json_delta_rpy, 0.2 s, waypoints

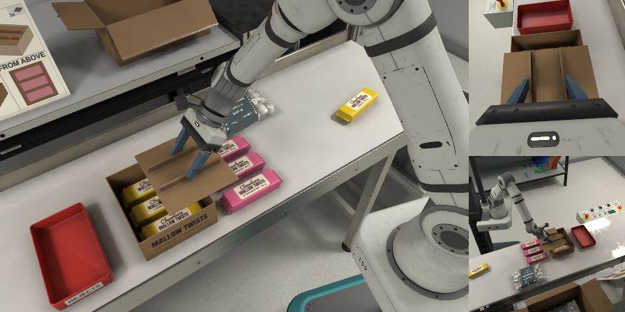R 478 -369 141, 62 18 -77, 27 -96 0, 73. Base. Camera 485 198 784, -15 -64 -75, -96 28 -5

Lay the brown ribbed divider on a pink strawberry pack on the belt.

{"arm": {"position": {"x": -56.8, "y": -12.8, "z": -4.8}, "rotation": {"roll": 0.3, "pitch": 0.2, "yaw": 0.1}, "grip": 0.63}}
